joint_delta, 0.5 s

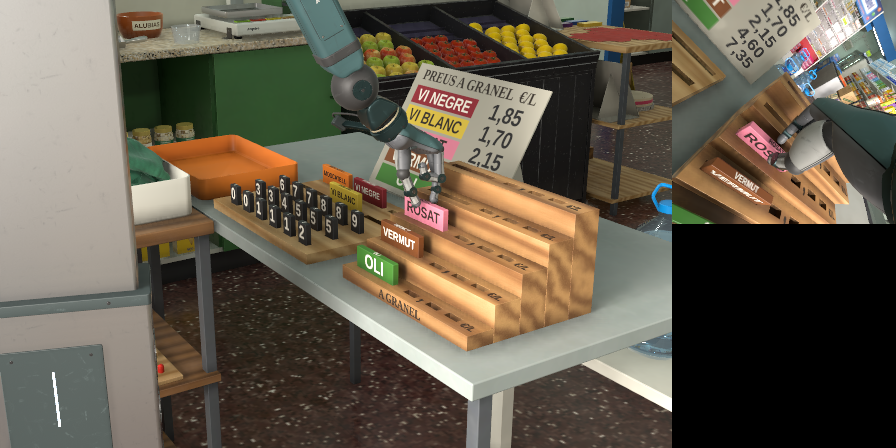R joints 83 49 104 -15 -14, 137 -598 923, -13 -11 -99, 31 -95 6, 11, tips 15 28 124, 15 63 126, 7 45 65. Torso joints 746. Base. Camera -1323 -152 1398, 93 -18 -33, -20 -98 -1

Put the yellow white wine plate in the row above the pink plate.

R436457518537586502t500499500i500504499m500498508 B500500500
